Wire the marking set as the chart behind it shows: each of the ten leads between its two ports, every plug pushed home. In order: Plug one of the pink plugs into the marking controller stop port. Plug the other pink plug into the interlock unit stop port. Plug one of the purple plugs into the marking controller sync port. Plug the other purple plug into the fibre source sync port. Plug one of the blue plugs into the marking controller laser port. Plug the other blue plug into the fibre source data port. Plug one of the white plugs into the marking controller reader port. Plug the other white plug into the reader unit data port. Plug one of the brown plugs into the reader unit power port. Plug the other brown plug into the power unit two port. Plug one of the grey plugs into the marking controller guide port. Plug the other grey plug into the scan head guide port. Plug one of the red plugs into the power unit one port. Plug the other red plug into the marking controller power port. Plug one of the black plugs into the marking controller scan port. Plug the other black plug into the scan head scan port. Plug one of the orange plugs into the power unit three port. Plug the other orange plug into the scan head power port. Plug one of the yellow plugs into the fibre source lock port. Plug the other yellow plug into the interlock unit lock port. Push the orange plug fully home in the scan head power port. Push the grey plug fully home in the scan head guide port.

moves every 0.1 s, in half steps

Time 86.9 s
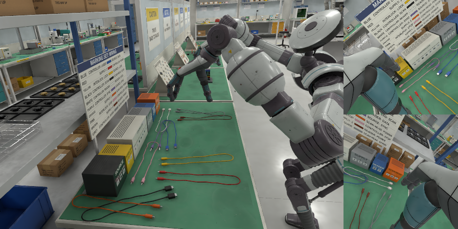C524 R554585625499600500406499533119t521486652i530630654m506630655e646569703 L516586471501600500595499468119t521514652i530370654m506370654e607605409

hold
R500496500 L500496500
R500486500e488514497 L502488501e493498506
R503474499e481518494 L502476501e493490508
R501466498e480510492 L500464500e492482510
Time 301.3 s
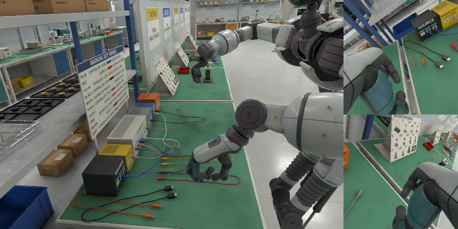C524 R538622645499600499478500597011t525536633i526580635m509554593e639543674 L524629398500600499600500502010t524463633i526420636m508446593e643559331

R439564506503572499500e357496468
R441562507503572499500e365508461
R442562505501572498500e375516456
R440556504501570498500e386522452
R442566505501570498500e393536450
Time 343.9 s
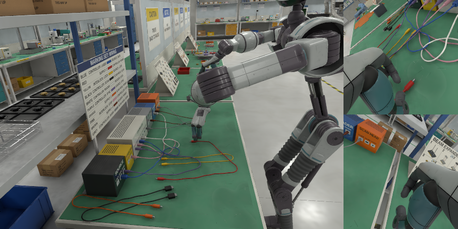C524 R565627687499600499405499532010t524537633i526580636m508554593e699557715 L530669535501600500531500595010t524464633i526420635m509446593e538571459

L503530499500498500500
L501528498
L501520498
L500514500
hold
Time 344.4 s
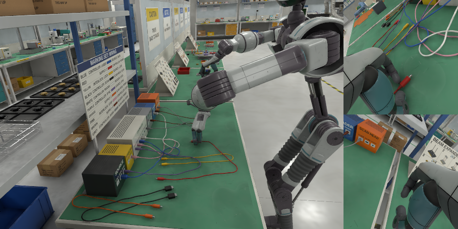C524 R565627687499600499405500532010t524537633i526580636m508554593e699557715 L530675534501600500530500595010t524464633i526420635m509446593e538575460

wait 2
Li500501501
Lt500496500i500504501
hold
Lt500496500i501504500
Lt500497500i501505500
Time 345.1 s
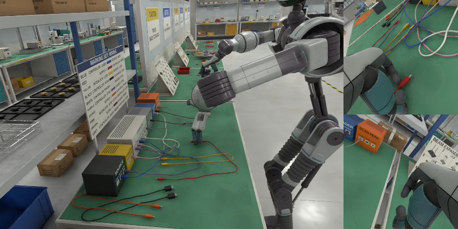C524 R565627687499600499405500532010t524537633i526580636m508554593e699557715 L530675534500600500530500595005t524460633i526424635m509446593e538575460

hold
Lt500497500i500504501
Lt500497500i500504501
Lt500497500i500504501
Lt500496500i500504501
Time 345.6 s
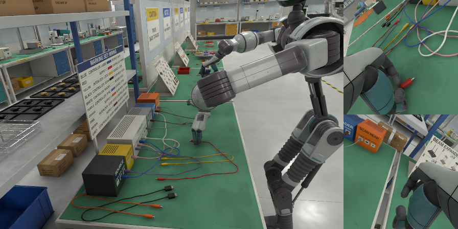C524 R565627687499600499405500532010t524537633i526580636m508554593e699557715 L530675534500600500530500595000t524456633i527431635m509446593e538575460

Lt500496500i501504501
L500502500500500500500t500500499i500500501
Lt500497498i500503499m500500499
Lt501494497i501505497m500501496
Lt501493497i501506497
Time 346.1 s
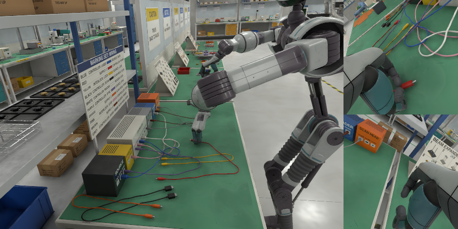C524 R565627687499600499405500532010t524537633i526580636m508554593e699557715 L530675534500600500530500595000t524454633i528433635m509446592e538575459

L502496501m500500496
L502486501m500500496
L500468500m500500496e497476497
L497452501m500500496e495468496
L492434510500498500500m500500496e494462500
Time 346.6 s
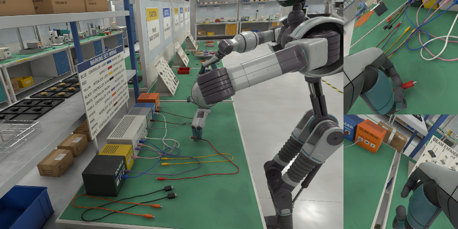C524 R565627687499600499405499532010t524537633i526580636m508554593e699557715 L530669535500600500530500595000t524454633i528434635m509446585e538571459

L483428521500494500500e492466510
L460438546500488500500m500500496e484468541
L440462569500484500500e473460578
L428482583499480497500e471462598
L422488587500478500500m500498498e477464605
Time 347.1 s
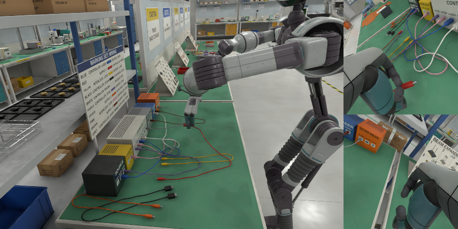C524 R565627687499600500405500532010t524537633i526580636m508554593e699557715 L521657545500600500521500598000t524454633i528433635m509446580e533561472

L424494586500478500500e484476604
L426494582502480501500e487470607
L426498578504482500500e492484594
L427504570511484500500e498504570
L437520550518488499500e502524533
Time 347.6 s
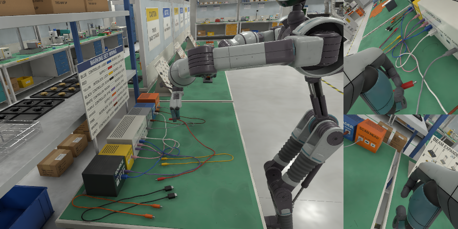C524 R565627687499600499405500532010t524537633i526580636m508554593e699558715 L501656567501600502502498600000t524454633i528433635m509444579e530557497

L447528530522494498500
L463526511520498499500
L478518502515500500500
L492510499510500502500
hold
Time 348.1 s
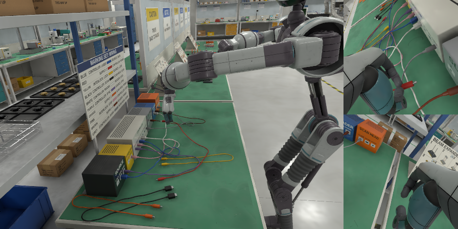C524 R565627687499600499405500532010t524537633i526580636m508554593e699557715 L490661573503599516497484599000t524454633i528433635m509444579e531562496

hold
L500500500500500500500
L498500499
L489504500
L480506501501500503500
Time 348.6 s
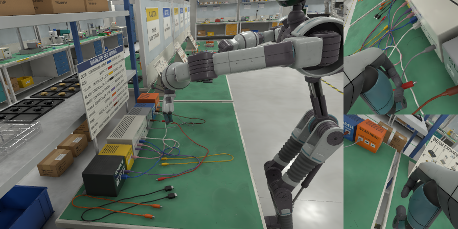C524 R565627687499600499405500532010t524537633i526580636m508554593e699557715 L490662573502598517497483598000t524454633i528433635m509444579e531562496

L466510504500500504500
L455510505500500506500
L455512505500500504500e501504524
L462510504500500504500
L473506502500500504500
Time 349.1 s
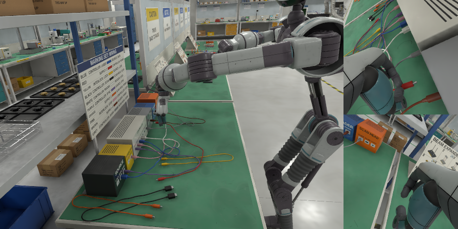C524 R565627687499600499405500532010t524537633i526580636m508554593e699557715 L479664575499598518498482598000t524454633i528433635m509444579e531564501

L483504500
L494502500501500503500
hold
hold
hold
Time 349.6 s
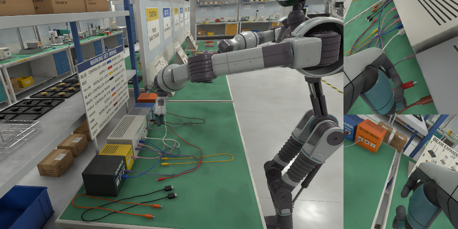C524 R565627687499600499405500532010t524537633i526580636m508554593e699557715 L477665575497598518498482598000t524454633i528433635m509444579e531565502

L495502502
L488502502
L483502504
L481502505499498502500
L479500504
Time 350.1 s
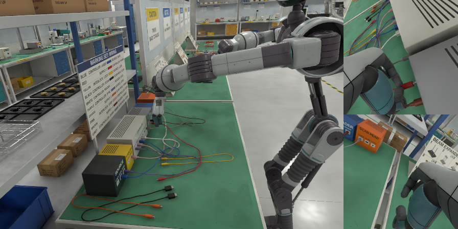C524 R565627687499600499405500532010t524537633i526580636m508554593e699557715 L474665575497598518497482598000t524454633i528433635m509444579e531566504

L480500503
L484498502
L490500503
L493498501501500503500
hold
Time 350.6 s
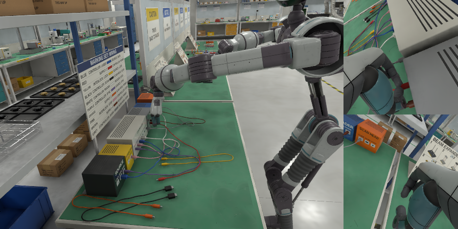C524 R565627687499600499405499532010t524537633i526580636m508554593e699557715 L471665576496598518497482598000t523453633i528433635m509444579e531566506

hold
L488500502t502493497i501507497
L481500503t502490496i502510495
L477500504t503490495
L475498503t503490495i502511494
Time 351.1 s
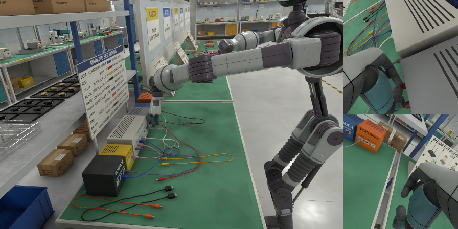C524 R565627687499600499405499532010t524537633i526580636m508554593e699558715 L469665576496598518497482598000t522452632i527433636m509444579e532567508

L478498502
hold
hold
hold
L494502500e499492504
L501502498
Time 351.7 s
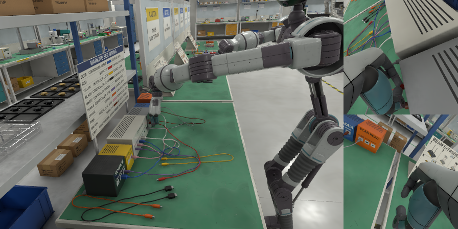C524 R565627687499600499405499532010t524537633i526580636m508554593e699557715 L469665576495598518497482598000t521452632i527433636m509444579e532566508

L503502499
hold
hold
hold
Lt503492496i502509495m500500501
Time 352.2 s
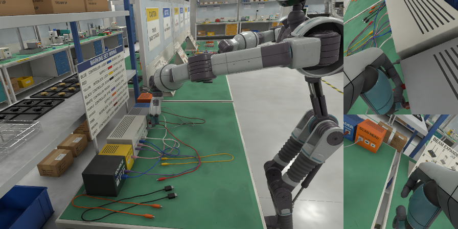C524 R565627687499600499405500532010t524537633i526580636m508554593e699557715 L469665576496598518497482598000t523452632i528433636m509444579e531566507

Lt502500498i500500497m500501506
Lt502508500i499490499m500499509
Lt501511501i498487500m500501511
Lt501511502i498487501m499501509
Lt500506501i499494501
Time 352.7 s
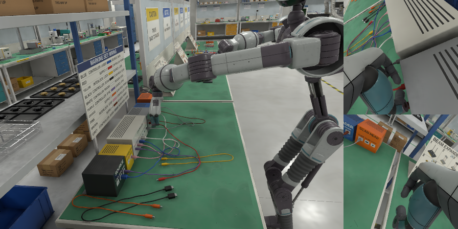C524 R565627687499600499405500532010t524537633i526580636m508554593e699557715 L469665576496598518497482598006t524460633i526423635m509445589e531566507

Li500499500m500500502
hold
L502494501i500501500
L504486500t500499500
L514470497498500499500
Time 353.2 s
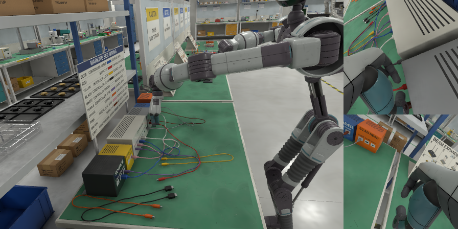C524 R565627687499600499405500532010t524537633i526580636m508554593e699557715 L470664576496598518497482598010t524464633i526420635m509446593e531565507

L527454496494500498500
L551448490489500496500e495462485
L580456483479500494500e496464490
L586472457475496492500e496474477
L567488419480492492500e496484447
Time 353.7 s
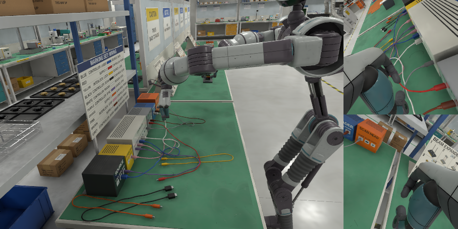C524 R565627687499600499405500532010t524537633i526580636m508554593e699557715 L486653569499600504496496600009t524463633i526420635m509446593e530557502

L535496387488488493500e498486415
L513502372493486495500e503490398
L500504366497486497500e508492393
L495502369499486497500e514492391
L498504372501486498500e519492393
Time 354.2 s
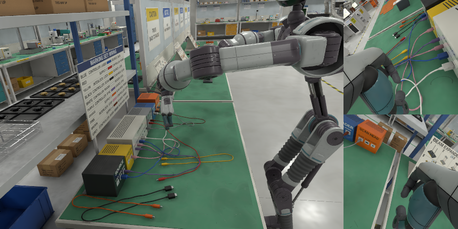C524 R565627687499600499405499531010t524537633i526580636m508554593e699557715 L489653536501600501484500599009t524463633i526420635m509446593e532554476

L500506373498486499500e522494397
L496502371498488499500e527490401
L499506370499488497500e530494404
L496502371500486500500e533492408
L498502372500486500500e535494413
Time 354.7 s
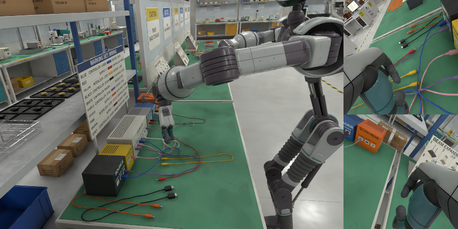C524 R565627687499600499405500532010t524537633i526580636m508554593e699558715 L489654506501600501473500596009t524463633i526420635m509446593e539552450

L496502371500486500500e541494415
L498502372500486500500e544494418
L498506372498486499500e543496425
L498508372498486499500e543498431
L498526387500488500500e535508445
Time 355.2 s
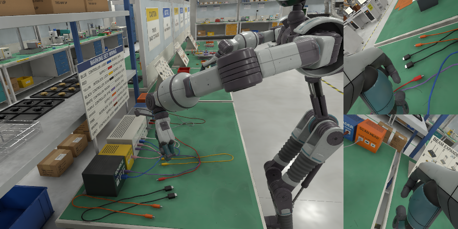C524 R565627687499600499405500532010t524537633i526580636m508554593e699557715 L488655473502600501462500592009t524463633i526420635m509446593e550551429

L498556413499492502500e522522468
L500574446498496499500
L496558477
L497534497
L501516503499500502500
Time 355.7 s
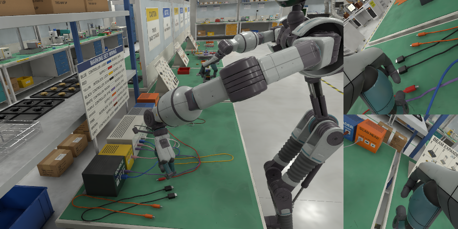C524 R565627687499600499405500532010t524537633i526580636m508554593e699558715 L488669460502600501458500591009t524463633i526420635m509446593e552557426

hold
hold
L500502500
L500508500
L500516500
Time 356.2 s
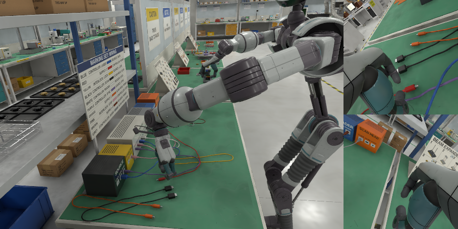C524 R565627687499600499405500532010t524537633i526580636m508554593e699558715 L488669460501600501458500591009t524463633i526420635m509446593e552558426

L502522501
L502526501499498502500
L500524500
L501518498
L500510500
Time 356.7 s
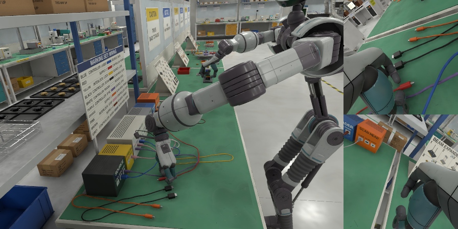C524 R565627687499600499405500532010t524537633i526580636m508554593e699558715 L488675460500600500457500590009t524463633i526420635m509446593e552561427

hold
Lt500501501
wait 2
Lt500498501i501503500
Lt500496500i501505500
hold
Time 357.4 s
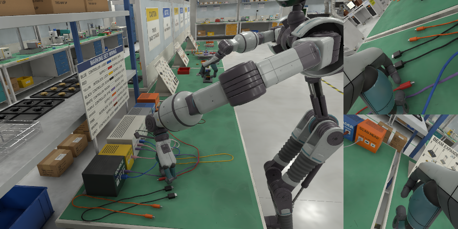C524 R565627687499600499405500532010t524537633i526580636m508554593e699558715 L488675460500600501457499590007t524462633i527423635m509446593e552561427

Lt500501500i500505500
Li500505500
Li500505500
Li501505500
Lt500501501i501505500
